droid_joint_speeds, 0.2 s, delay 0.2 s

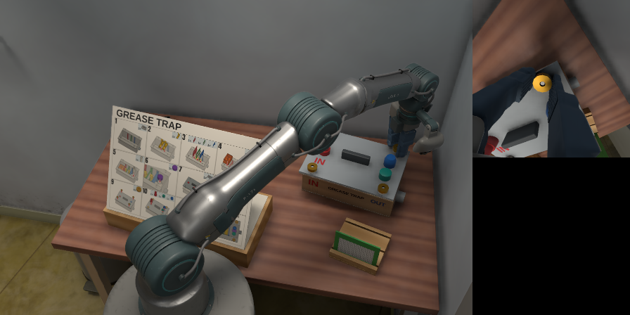R joints 65 65 43 0 72 -163, 347 -688 136, 0 0 -100, -99 -13 0, 27. Torso joints 248. Base. Camera -573 -78 1197, 69 -10 -72, -20 -98 -6

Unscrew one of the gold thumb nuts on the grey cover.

[-0.01, -0.02, 0.05, -0.01, -0.01, 0.17, 0.53, 0.000, 0.000, 0.000, 0.00]
